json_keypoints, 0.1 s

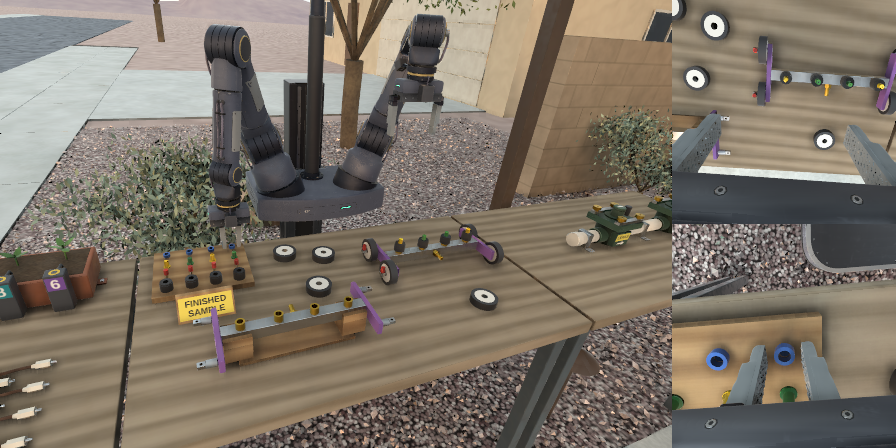R 250 -335 35, 0 0 -100, -1 100 0, 30. L 430 113 408, 0 0 -100, 0 100 0, 110. Base. Camera 1260 -419 641, -82 34 -47, 35 93 6
{"right": {"points": [249.8, -335.1, 155.2, 250.2, -360.1, 35.1, 249.7, -310.1, 35.2]}, "left": {"points": [430.3, 112.8, 527.9, 430.1, 177.8, 407.9, 430.1, 47.8, 407.9]}, "base": [0.0, 0.0, 0.000]}

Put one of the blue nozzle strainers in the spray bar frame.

{"right": {"points": [249.4, -335.0, 155.3, 249.7, -358.1, 35.2, 249.2, -311.5, 35.3]}, "left": {"points": [430.1, 112.8, 527.9, 430.1, 177.7, 407.8, 430.1, 47.7, 407.9]}}
